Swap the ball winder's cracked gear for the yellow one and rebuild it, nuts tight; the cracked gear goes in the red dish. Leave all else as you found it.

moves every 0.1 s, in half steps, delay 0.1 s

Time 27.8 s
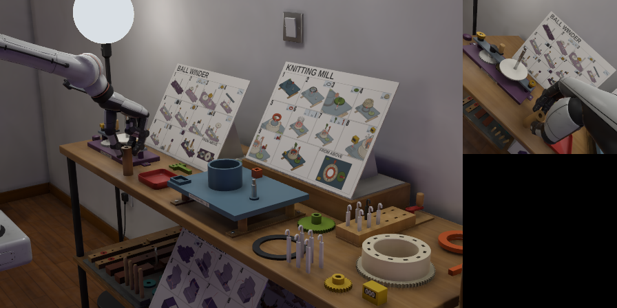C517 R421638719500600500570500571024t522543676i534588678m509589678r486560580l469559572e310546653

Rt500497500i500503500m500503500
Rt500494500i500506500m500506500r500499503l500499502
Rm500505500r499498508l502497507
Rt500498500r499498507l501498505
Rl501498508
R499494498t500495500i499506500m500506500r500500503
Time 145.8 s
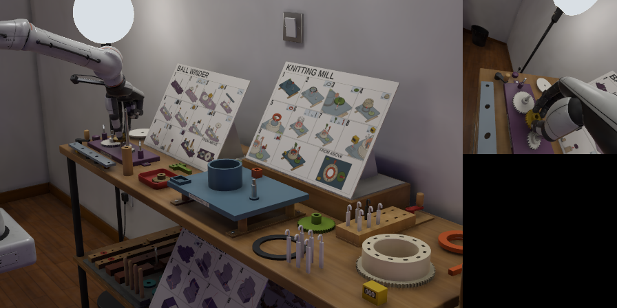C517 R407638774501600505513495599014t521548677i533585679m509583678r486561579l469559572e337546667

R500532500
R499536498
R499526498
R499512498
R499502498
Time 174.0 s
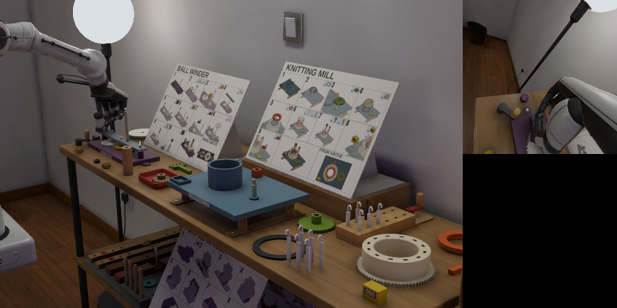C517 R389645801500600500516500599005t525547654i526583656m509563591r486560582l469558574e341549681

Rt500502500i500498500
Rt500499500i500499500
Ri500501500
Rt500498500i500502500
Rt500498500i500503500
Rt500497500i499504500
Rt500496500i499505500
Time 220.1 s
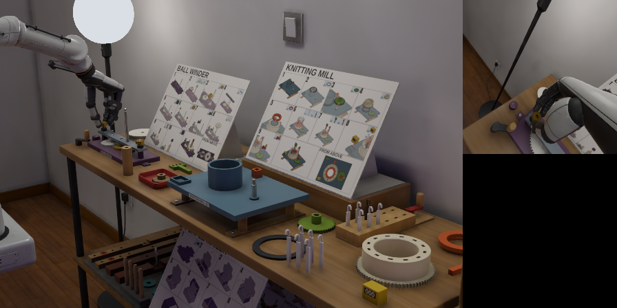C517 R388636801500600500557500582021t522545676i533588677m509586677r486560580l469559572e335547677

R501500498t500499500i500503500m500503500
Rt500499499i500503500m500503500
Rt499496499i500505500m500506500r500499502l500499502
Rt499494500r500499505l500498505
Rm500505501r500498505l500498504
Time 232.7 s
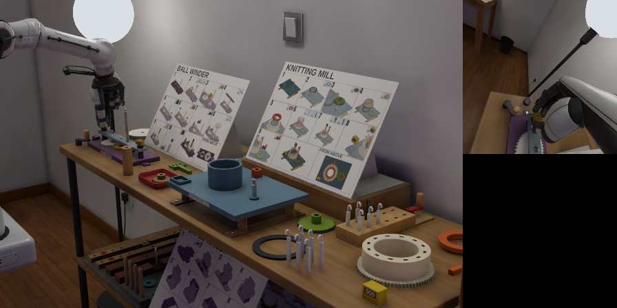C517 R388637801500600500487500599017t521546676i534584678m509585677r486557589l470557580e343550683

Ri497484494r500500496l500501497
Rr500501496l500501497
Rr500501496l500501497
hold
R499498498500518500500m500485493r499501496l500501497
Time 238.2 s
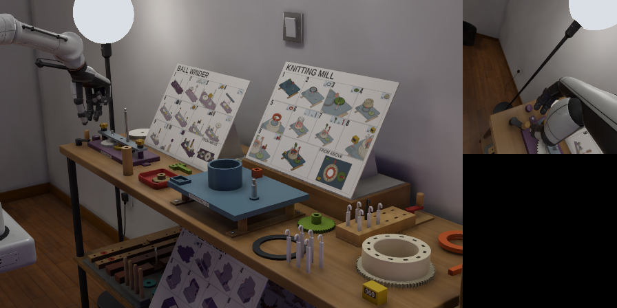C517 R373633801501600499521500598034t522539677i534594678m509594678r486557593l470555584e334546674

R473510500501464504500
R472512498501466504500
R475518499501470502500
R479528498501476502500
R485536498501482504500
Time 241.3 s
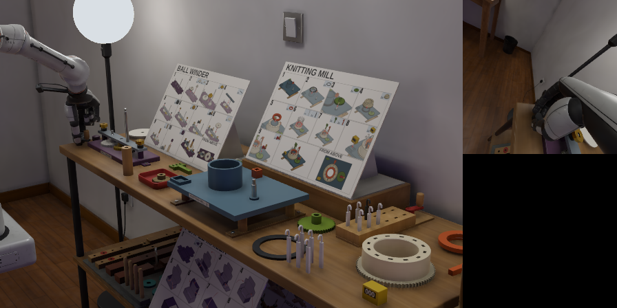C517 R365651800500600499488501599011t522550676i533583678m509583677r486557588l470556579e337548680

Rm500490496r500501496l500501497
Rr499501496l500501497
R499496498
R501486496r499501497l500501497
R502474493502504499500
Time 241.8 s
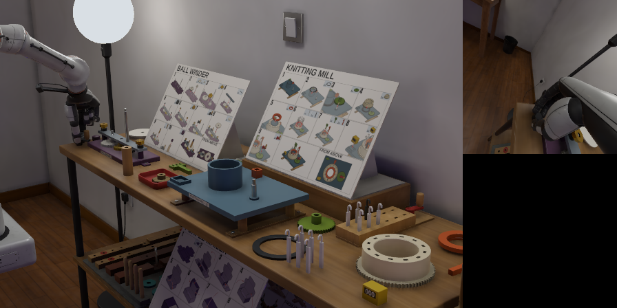C517 R365651800500600499488501599011t522550676i533583678m509583677r486558583l470558575e336548679

R510470485502512499500
R516470477500518500500r500502498l500501499
R522468467498526501500
R526464461498532501500
R530460458500534500500
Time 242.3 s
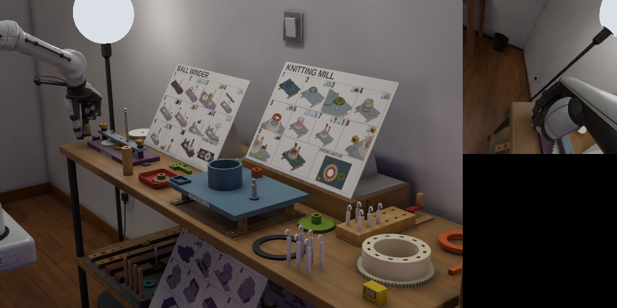C517 R369643795499600500505500600011t522550676i533583678m509583677r486560580l469559572e333546670

R530460458499534498500
R534462461498534499500
R542466467498534499500
R561474480498530499500
R576484497498524499500
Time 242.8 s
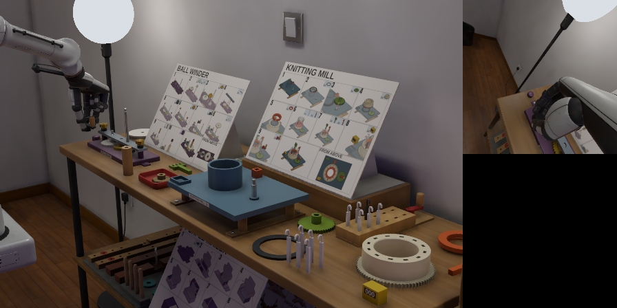C517 R379633785499600501537500593011t522550676i533583678m509583677r486560580l469559572e329545662

R579494508498520499500
R572498512498514499500
R546506508499508496500
R524512503
R508508500501502498500
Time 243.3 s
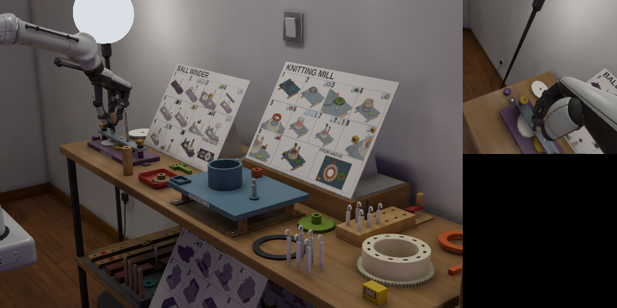C517 R396633787499600499549501587011t522550676i533583678m509583678r486560580l469559572e334546669

hold
hold
R499500498499500498500
R499504496
R499506496
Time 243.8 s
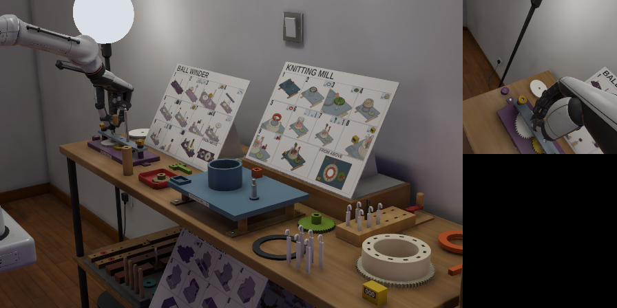C517 R397634787500600499550501587011t522550676i533583678m509583678r486560580l469559572e334546669

R499504498
R499504498t501520493i498490497r500501499
R499504498
R499504498
hold
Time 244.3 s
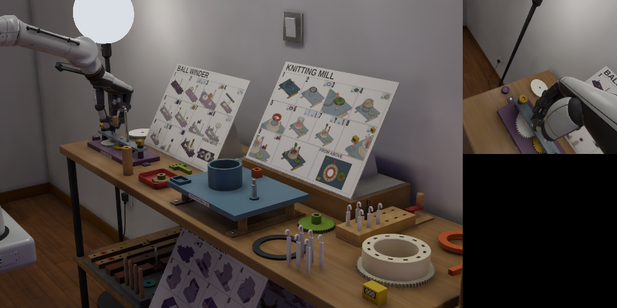C517 R397635787500600500550500587011t522550676i533582678m509583677r486561579l469559572e334546669

hold
R503504497
R504504499
R502504501
R498504501
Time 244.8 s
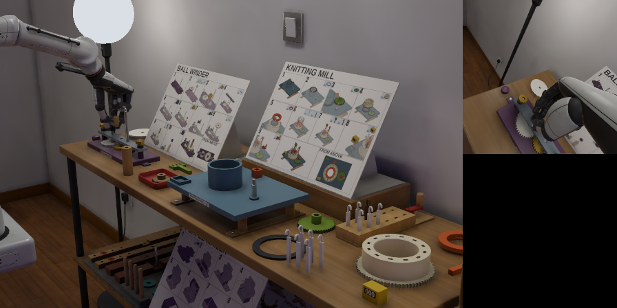C517 R397635787500600500550500587011t521550676i533582678m509583678r486561579l469559572e334546670

R496504499
R495504497
R496500495
R500496492
R502498493
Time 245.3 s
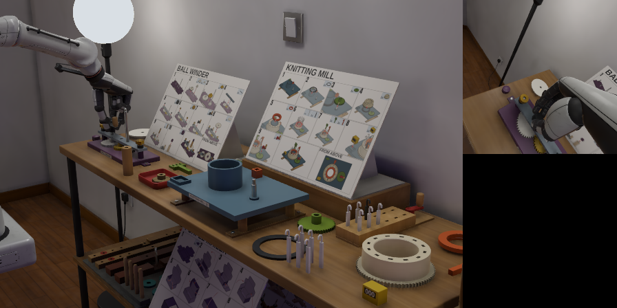C517 R396636787500600499550500587011t521550676i533582678m509583678r486561579l469559572e334546669

R505498496
R503498497
R500498500
hold
hold
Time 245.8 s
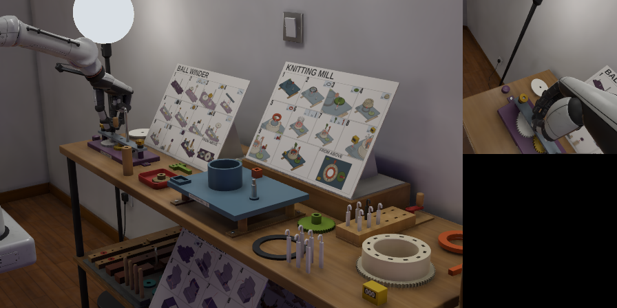C517 R397636787500600499550500587011t521550676i533582678m509583678r486561579l469559572e334546669

hold
R499508498t503532488i497485494m499485493r499500501
R499518498t504541482i496480492m499480490
R499524498t504541481i496479491
R501524498t505541481i496478491m499478489r500501499
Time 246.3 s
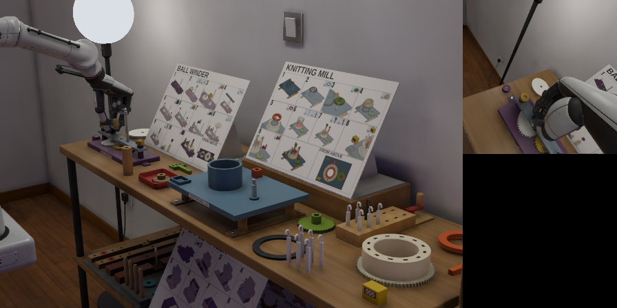C517 R397638787500600499550500587010t521551676i533582678m508583678r485561580l469559572e334546670

R501532498
R501540498t506542481m499479490
R501540498
hold
R501528496
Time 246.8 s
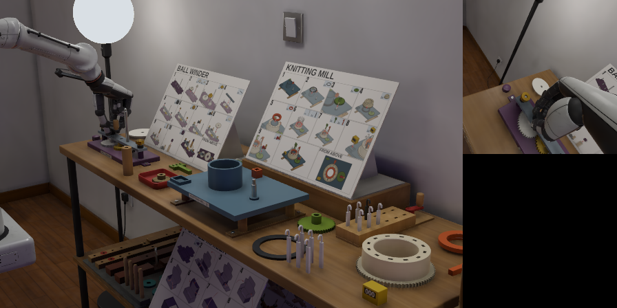C517 R397639788501600501550499587009t522550676i533580677m508581676r486561579l469559572e335546670

R501520496
R501512496
R501504496
R501504496
hold
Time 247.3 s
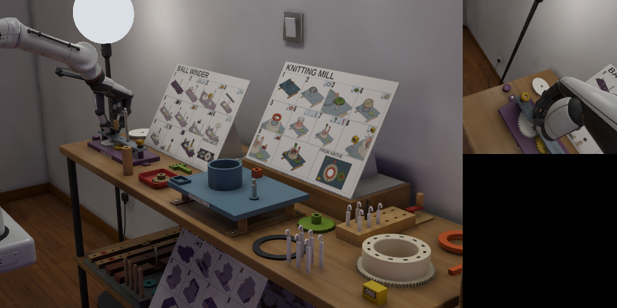C517 R397639787500600500550500587009t522550676i533580677m508581677r486561579l469559572e334546670

hold
R501498496
R501492496
hold
R501492498
hold
hold
R499498498
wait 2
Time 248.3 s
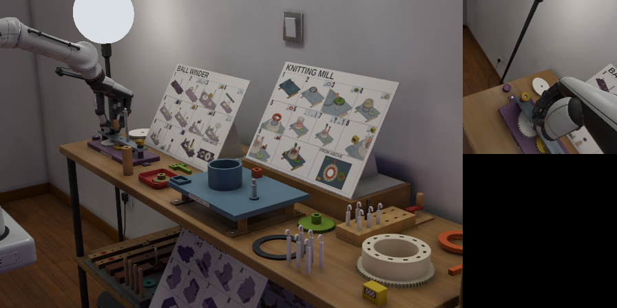C517 R397639787500600500550500587009t522551676i533580677m508582677r486561579l469559572e334546670

hold
R499498498500500500500
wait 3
Rt503531488i497486494m500485493
Rt501509497i499496498m500496498
Rt500499500i500501500m500501500
Rt500499500i500501500m500501500
Rt500499500i500502500m500502500r501500500l499500500
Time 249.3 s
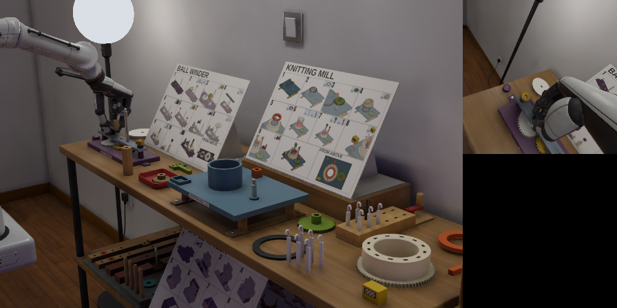C517 R397639787501600500550500587014t521548677i534582678m508583677r486561579l469559572e334546670

Rt500499500i500502500m500502500
Rt500494499i500507500m500507500r500499502l500499502
Rt500493499i500508500m501508500r500496505l501499503
Rt500496500r499497509l502497508
Ri500502501m501501501r500499506l501499504
R501496498t500496501i500504501m500504501r500499503l501498507
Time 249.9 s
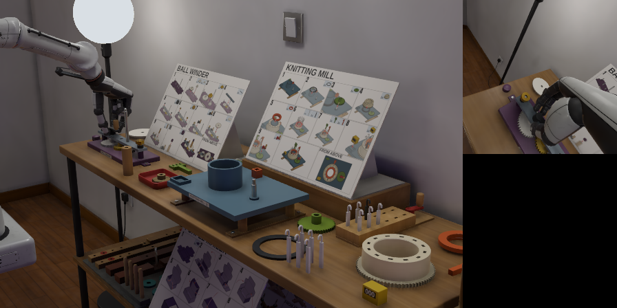C517 R397639787500600500550500587029t521542676i534591677m509592677r486558586l469557578e334546670

R501488498t500490500i500509500m500509500r500500503l501499505
R501476496t500485500i500515500m500515500l501498504
R501466498t500483500i500517500m500517500r499501504l501500502
R502462499t500482500i500518500m500517500r500500503l501500501
R504466505498502501500t500482500i500518500m500517500r500500503
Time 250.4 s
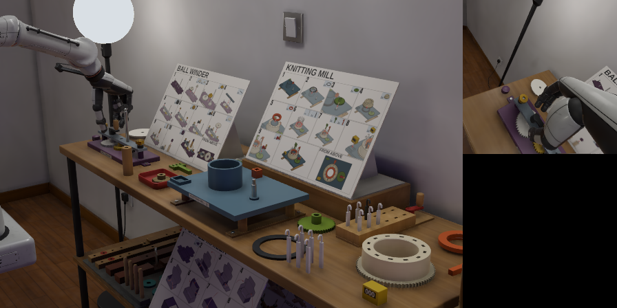C517 R397633787501600500550500587062t521525677i534608678m509609678r486558591l470555584e334546669

R505470511t500482500i500518500m500517500r500499502l500500501
R510482520500504500500t500482500i500517500m500518500
R516492527502506499500t500486500i500513500m500514500
R521502536500508500500
R523510543500508500500
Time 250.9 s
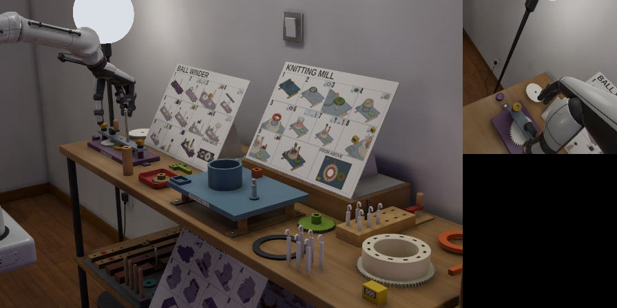C517 R400628793500600499553500585115t521498677i534634678m509635678r486557594l469555585e337547675

R525516549502508499500
R527516550502510499500
R529516550502510499500
R529516550503510497500
R527516550503510497500
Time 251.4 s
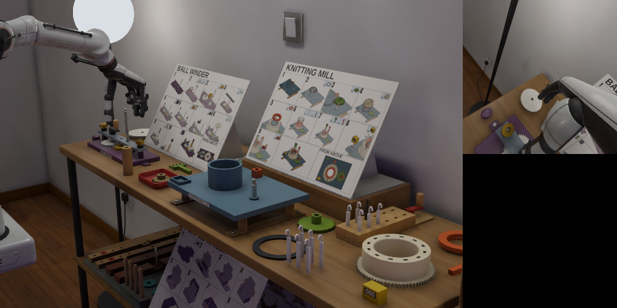C517 R407633807499600499561501579118t521497677i534636678m509636678r486557594l469556585e344552689

R527514550501510498500
R527516550502510499500
R526516547504510499500
R522520539503508497500
R517524530501506498500
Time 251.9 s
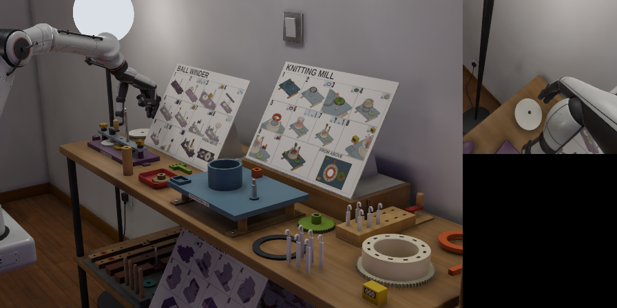C517 R414638821499600499568501573118t521497677i534636678m509636678r486557594l469556585e350561703

R512530519
R507530510502502499500
R503524503
R500516500
hold
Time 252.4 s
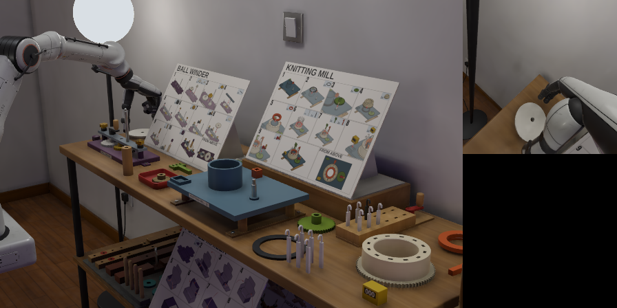C517 R417646826500600499570501572118t521497677i534636678m509636678r486557594l469556585e352564707

hold
hold
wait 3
R501496496
hold
hold
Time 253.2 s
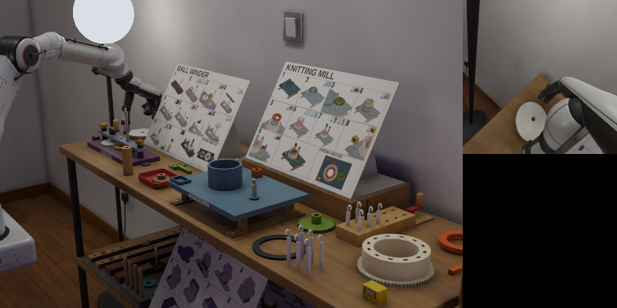C517 R417647825500600500570500572118t521497677i534636678m509636678r486557594l469556585e352564706

R499500498
R498508499t500501500m500499500
R495516497t501508501i500497500m500496500r500500498l501500498
R497520497t500501500i500501500m500499500r501500500l501500500
R499520498t500508501i500497500m500496500r500500498l501500498
R499512498t500498500i500499500m501500500r500500501l500500501
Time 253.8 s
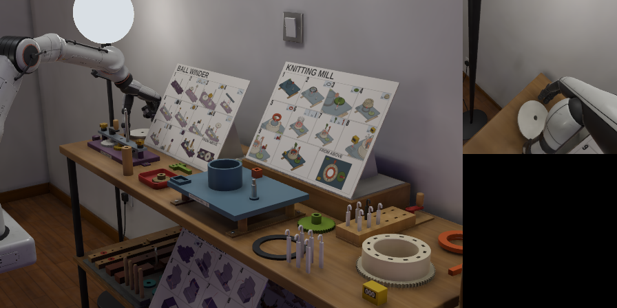C517 R416651825500600500570500572113t521501677i534635678m509634678r486557593l470555584e352565707

Rt500504500i500497500m500497500r499500500l500500499
Rt500496499i500500499m500501500r500500501l500500501
Rt500498499i500499500m500497500r500500501
Rt500502500i500496500m500495500
Rt500504500i500494500
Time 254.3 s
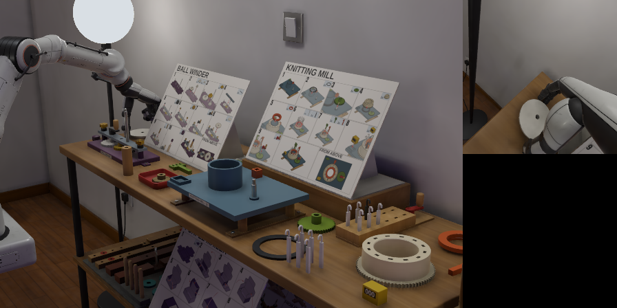C517 R416652825500600500570500572111t521500677i534633678m509631678r486557594l470555584e352565707

Rt500505500m500495500
Rt500503500i500495500m500495500
Rt500504500i500494500m500495500
Rt500499500m500501500
Rt500507500i500498500m500498499r500500499l500500499
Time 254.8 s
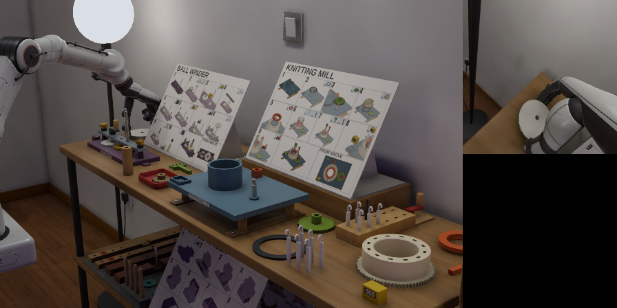C517 R416652826500600500570500572100t521504677i534625678m509625678r486557594l470555584e352565707

Rt501515500i500495500m500495499r500500496l501501496
Rt501522500i499492500m500491499
Rr500500496l501501496
Rt501521500i499488500m500489499r500500496l501501497
Rr500500496l501501497
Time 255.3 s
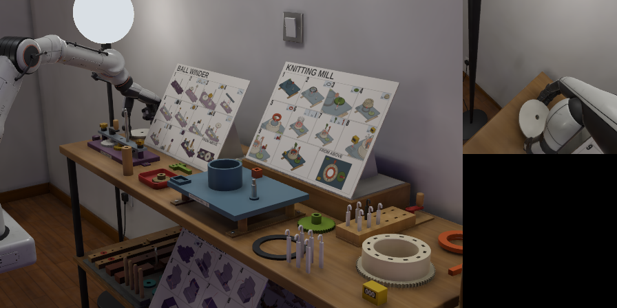C517 R416652825500600500570500572097t522507677i534625678m509625678r486557588l470557579e352565707

Rr500501496l500501497
Rr500501496l500501497
R499494498
R499478498r499501496l500501497
R499456498
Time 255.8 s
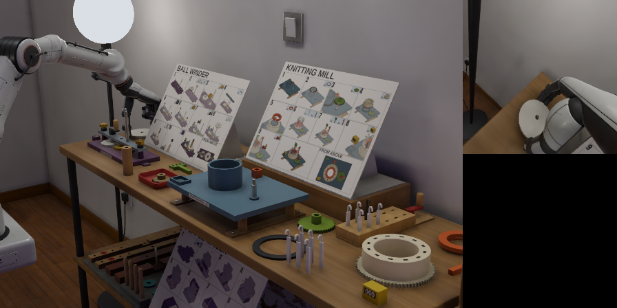C517 R416650826500600500570500572097t522506677i534625678m509625678r486558583l470558575e352564707

R499426496
R499402496r500502498l500501498
R499388498
R499390496500500500500
R498396486
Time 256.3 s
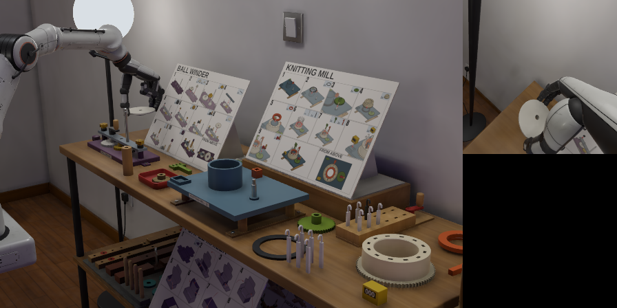C517 R416625825500600500570500572097t522506677i534625678m509624678r486560580l469560572e351562704

R498408471500502500500
R498436444500506500500
R495464418500508500500
R493482398500508500500
R493490390498508501500
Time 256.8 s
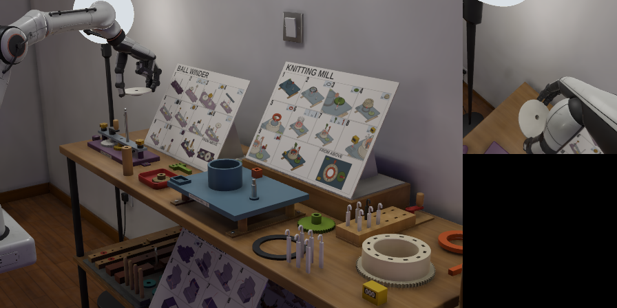C517 R415610808501600501573499568097t522506677i534625678m509624678r486560580l469560572e345553690

R494494387498508501500
R494494385498508501500
R492494388496510501500
R493494390496510501500
R495494397496508501500
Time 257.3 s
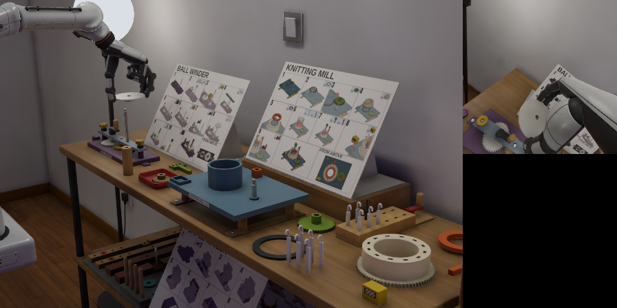C517 R414609778501600502579498561097t522506677i534625678m509624678r486560580l469560572e333545666

R495496410496506501500
R497506440496504501500
R499512469
R499510490
R499502498498502501500
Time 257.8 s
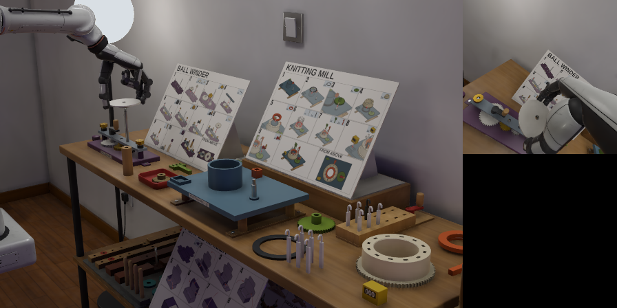C517 R413610765501600501581499559097t522506677i534625678m509624678r486560580l469560572e327545657

hold
hold
R503500497502498499500t500521499r499501499
R506504498504498501500
R504504499
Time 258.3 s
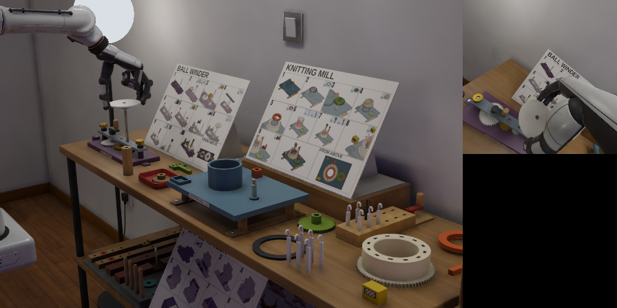C517 R414611765500600502581499559097t521506676i534625678m509625678r485560579l469560572e327545657

R499506498
R499504498
R499504498
hold
hold
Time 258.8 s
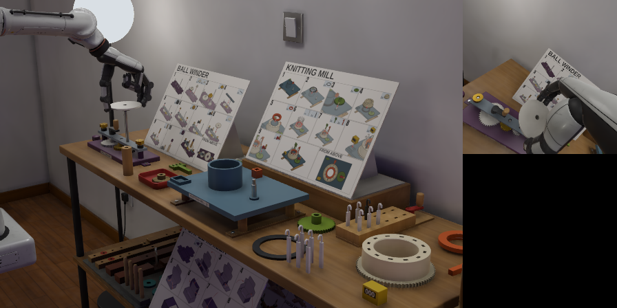C517 R414613765500600502581499559097t521506676i534625678m509625678r485561579l469560572e327545657

hold
R501518498
R502540499
R500566500
R499580498
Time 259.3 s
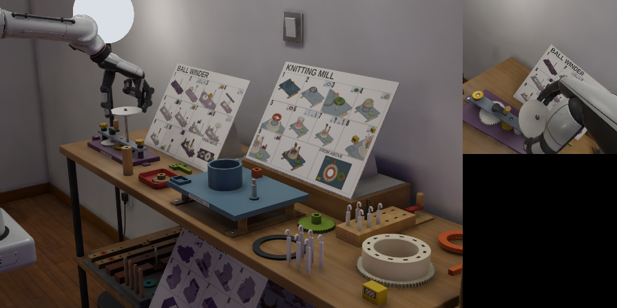C517 R414621765500600502581499559097t521506676i534624678m509624678r485561579l469560572e328545658

R499586498
R499578498
R498558499
R499532498
R499512498
